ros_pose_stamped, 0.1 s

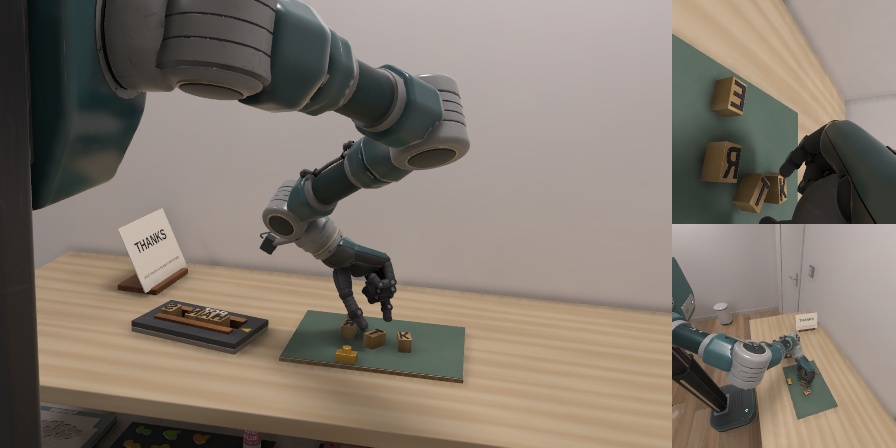R 558 -268 905, -30 -43 -85, 82 -58 1, 25, tips 15 19 125, 15 74 125, 7 43 74, -10 40 66, -21 39 59. Base. Camera -622 -398 1363, 95 16 -25, 18 -98 5
pose: {position: {x: 0.5582, y: -0.2677, z: 0.9049}, orientation: {x: 0.854, y: 0.442, z: -0.242, w: 0.129}}
gripper: {position: 0.0250}
thumb: {thumb_x: 0.0148, thumb_y: 0.0189, thumb_z: 0.1247}
index: {index_x: 0.0151, index_y: 0.0744, index_z: 0.1252}
middle: {middle_x: 0.0066, middle_y: 0.0433, middle_z: 0.0743}
ring: {ring_x: -0.0103, ring_y: 0.0398, ring_z: 0.0658}
little: {little_x: -0.0211, little_y: 0.0394, little_z: 0.0592}
base: {forward: 0.0000, left: 0.0000, turn_left: 0.000}

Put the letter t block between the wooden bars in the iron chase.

pose: {position: {x: 0.5586, y: -0.2668, z: 0.8870}, orientation: {x: 0.854, y: 0.442, z: -0.242, w: 0.129}}
gripper: {position: 0.0252}
thumb: {thumb_x: 0.0148, thumb_y: 0.0185, thumb_z: 0.1247}
index: {index_x: 0.0151, index_y: 0.0747, index_z: 0.1252}
middle: {middle_x: 0.0066, middle_y: 0.0433, middle_z: 0.0744}
ring: {ring_x: -0.0103, ring_y: 0.0398, ring_z: 0.0657}
little: {little_x: -0.0207, little_y: 0.0394, little_z: 0.0594}
